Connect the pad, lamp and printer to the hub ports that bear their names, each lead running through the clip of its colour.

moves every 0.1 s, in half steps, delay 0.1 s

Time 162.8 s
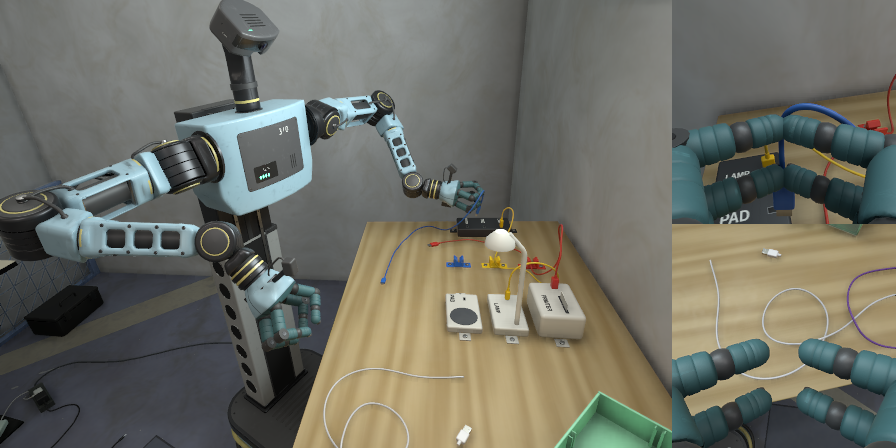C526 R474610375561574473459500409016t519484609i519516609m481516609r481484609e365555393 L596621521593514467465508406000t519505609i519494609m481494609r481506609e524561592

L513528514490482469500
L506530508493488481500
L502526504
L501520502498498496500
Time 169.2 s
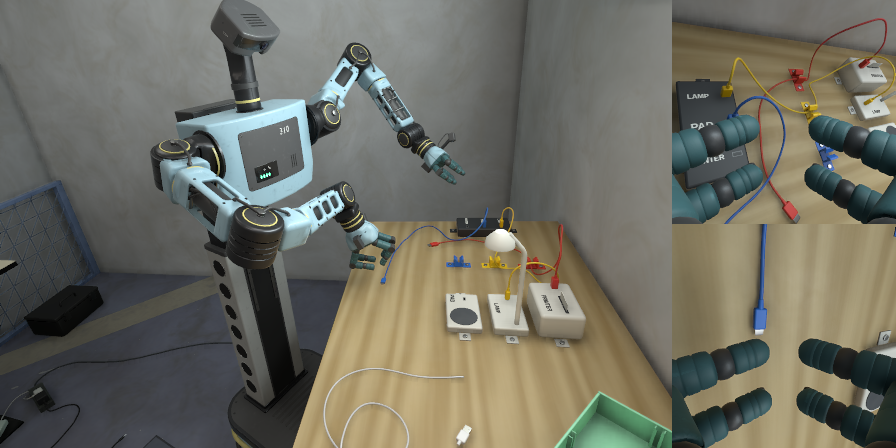C526 R511637469543590497589458484016t519484609i519516609m481516609r481484609e451575404 L579607530555554436453458423027t519522609i519478609m481478609r481521609e508519594

R521516554509516558500 L474512463528520489500e503514507
R514512540509514544500 L487508466534512489500e506506499
R508506523507510530500 L494504472533506491500
R503502512504508518500 L499502478533502496500
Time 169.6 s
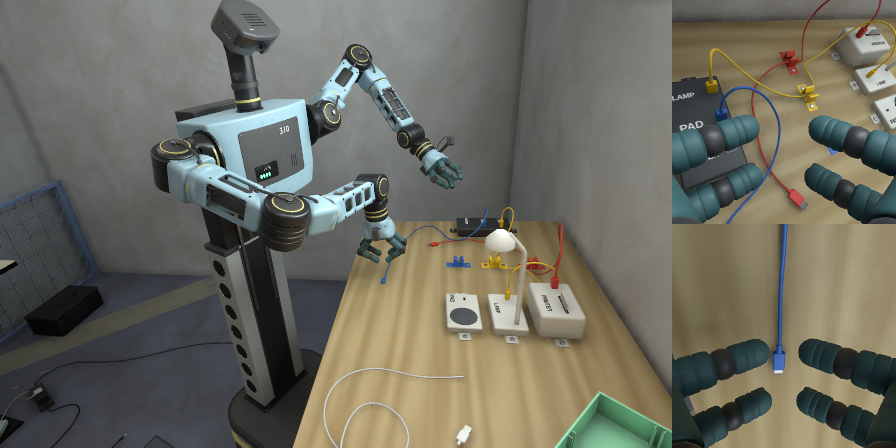C526 R515640480507600499596493474016t519484609i519516609m481516609r481484609e462577421 L575609524550560438441472425027t519522609i519478609m481478609r481521609e508520594

R500502504502504510500 L503500479533498496500
L508500479537496494500
L510500478534494493500
R498498501 L507502481531496495500e531450376
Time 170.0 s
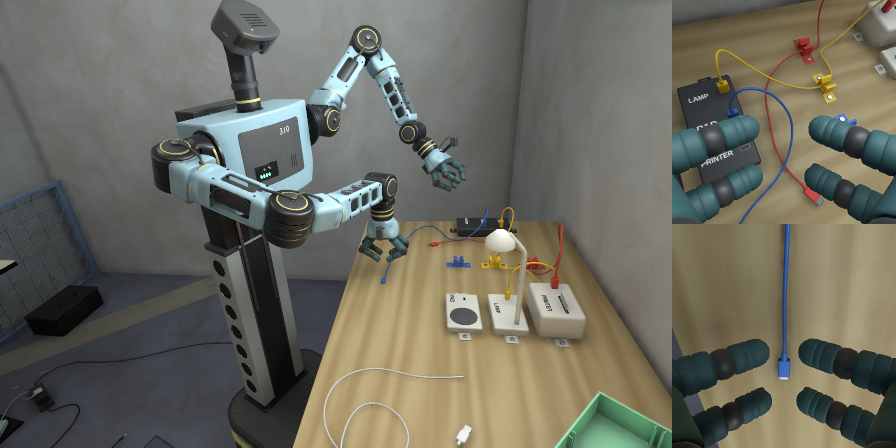C526 R515641481500600500596500472016t519484609i519516609m481516609r481484609e463577425 L576610522552570452441489420027t519522609i519478609m481478609r481521609e515507578

L503500488520496495500e517472417
L499500494512498497500e508488459
L497498499
hold
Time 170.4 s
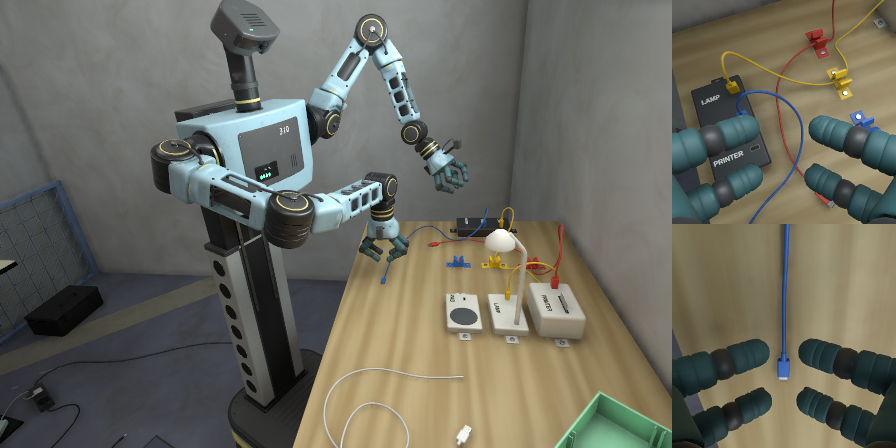C526 R515641481500600500596500472016t519484609i519516609m481516609r481484609e463577425 L577610520555574461443500418027t519522609i519478609m481478609r481521609e519500561

hold
hold
hold
hold
L496498500
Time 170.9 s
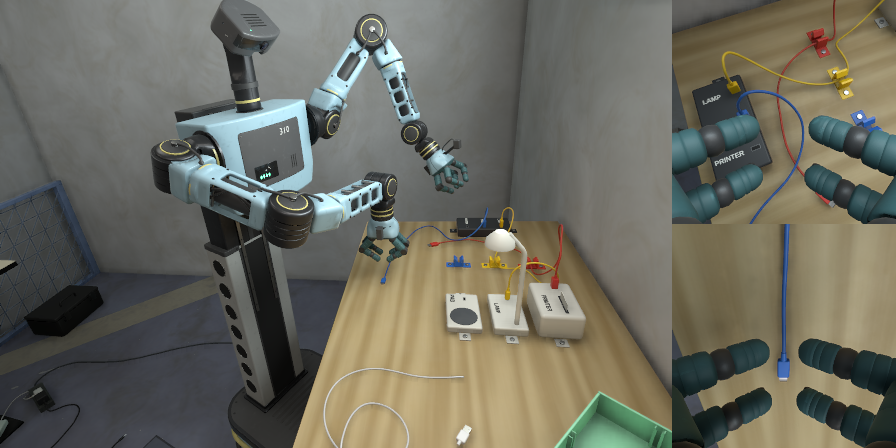C526 R515641481500600500596500472016t519484609i519516609m481516609r481484609e463577425 L577610520555574462442500418027t519522609i519478609m481478609r481521609e519500560

L495498498
hold
hold
L497498499
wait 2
R497512499500502500500
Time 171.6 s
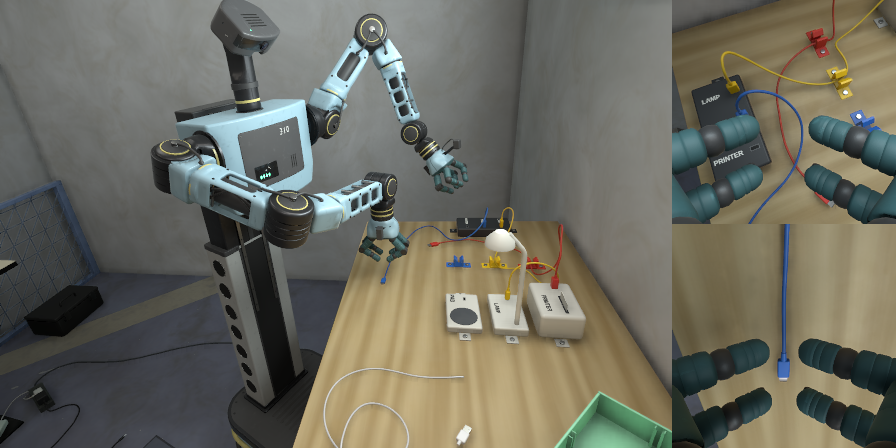C526 R515641481500600500596500472016t519484609i519516609m481516609r481484609e463577425 L577610520555574462442500418027t519522609i519478609m481478609r481521609e519500560

R497526499500504500500
R497546499
R497556499500504500500
R497558499500504500500
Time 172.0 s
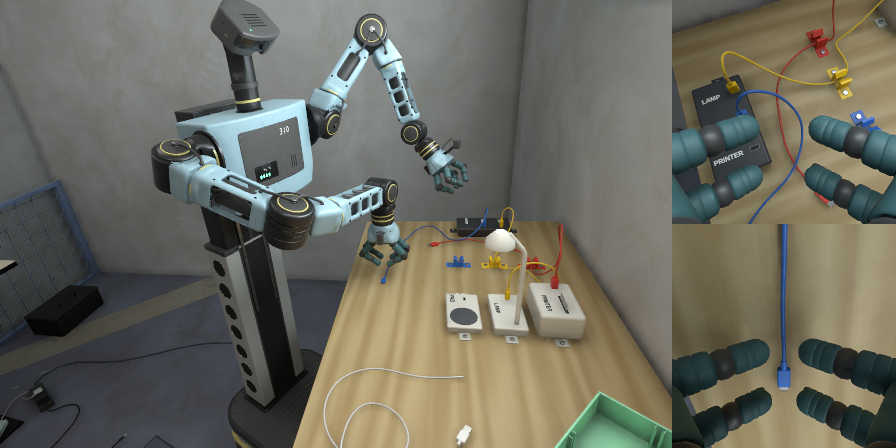C526 R515646481500600500595500470016t519484609i519516609m481516609r481484609e463579426 L577610520555574462443500418027t519522609i519478609m481478609r481521609e519500560

R497550499
R497536499
R497522499
R498510501
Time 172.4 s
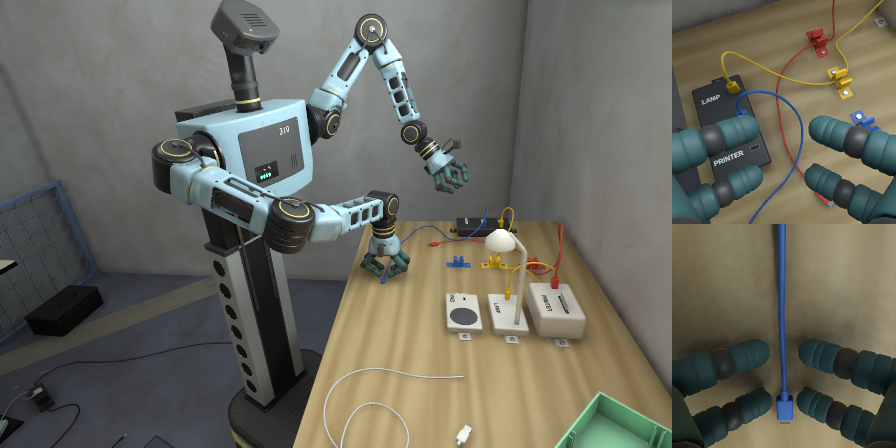C526 R515654481500600500595500468016t519484609i519516609m481516609r481484609e462582428 L577610520555574462443500418027t519522609i519478609m481478609r481521609e519500560

R496504502
hold
hold
Rt500505500i500495500m500495500r500505500
R498498501498500501500
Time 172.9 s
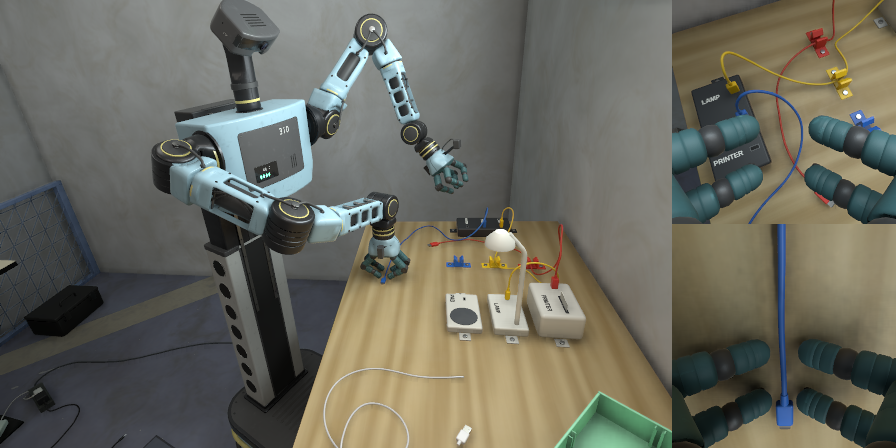C526 R515655481500600500595500468015t519485609i519516609m481516609r481484609e462582428 L577610520555574462442500418027t519522609i519478609m481478609r481521609e519500560

hold
Rt500505500i500495500m500495500r500505500
Rt500505500i500495500m500495500r500505500
Rt500505500
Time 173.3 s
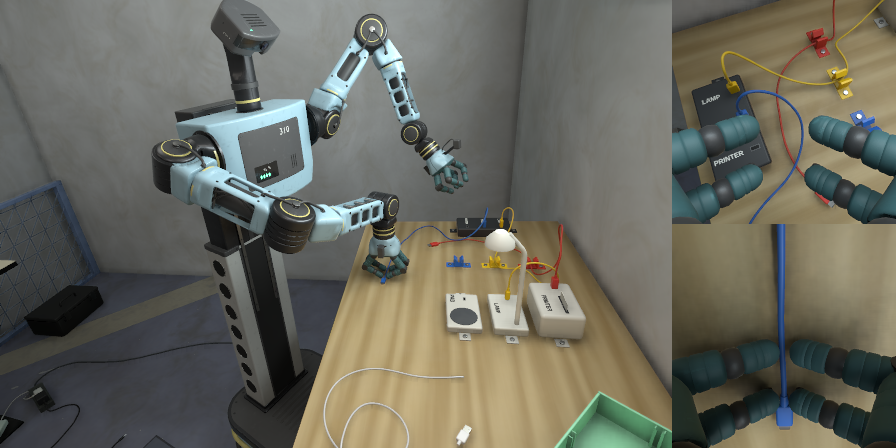C526 R515655481500600499595500468005t519490609i519511609m481511609r481489609e462582429 L577610520555574462443500418027t519522609i519478609m481478609r481521609e519500560

Rt500505500i500495500m500495500r500505500
Rt500505500i500495500m500500501r500502500
Rt500505500m500501500r500499500
Rt500505499i500494499
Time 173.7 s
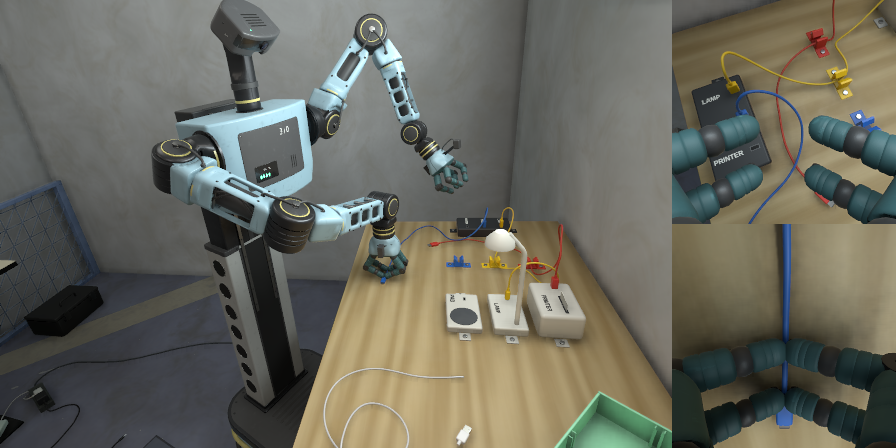C526 R515654481500600499595500468000t519494610i519508610m481507610r481493610e462582429 L577610520555574462442500418027t519522609i519478609m481478609r481521609e519500560

Rt500502498i500498498m500498499r500501499
R497502499t500504496i500494495m500494497r500506497
Ri500493494m500493496r500507496
Ri500494496m500496498r500505498
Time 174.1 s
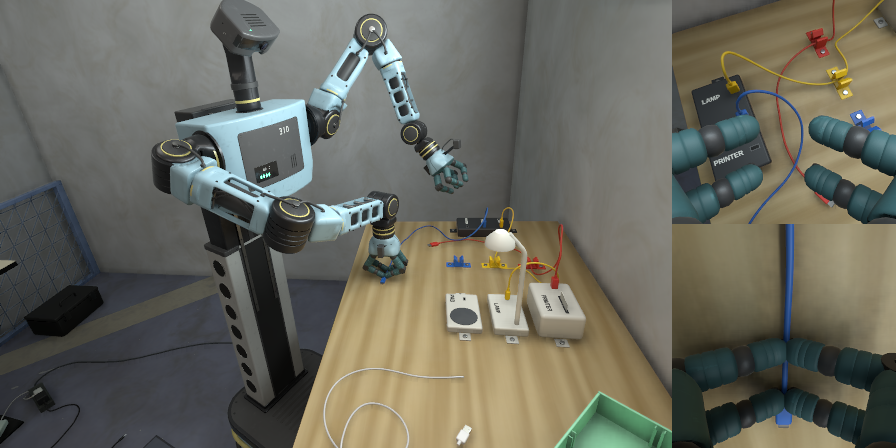C526 R515654481500600499595500468000t519495610i519508610m481506609r481494609e462582428 L577610520555574462442500418027t519522609i519478609m481478609r481521609e519500560

Ri500494496m500496498
Ri500493495m500495497r500505497
Rt500505496m500495496
Ri500492495m500494496r500506496
Rt500506495i500491493m500493495r500507495
R497496499
